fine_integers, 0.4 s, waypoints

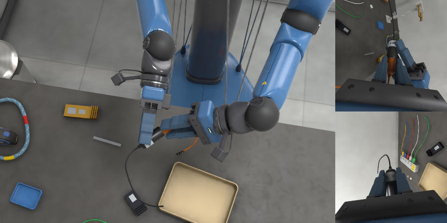R 494 -178 286, 93 -7 -35, -36 -12 -92, 27. L 467 -123 297, 8 -89 -46, -37 -45 81, 22. Base. Camera 789 -101 1240, -36 -3 -93, -9 100 0
49354,-17767,28643,-15586,14472,-11465,2664,46719,-12251,29737,20317,-3482,3164,2153,0,0,0

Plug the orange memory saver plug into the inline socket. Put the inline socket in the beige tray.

49432,-17893,28556,-15586,14496,-11420,0,46842,-12225,29715,20217,-3550,3135,3698,-1,-4,-2
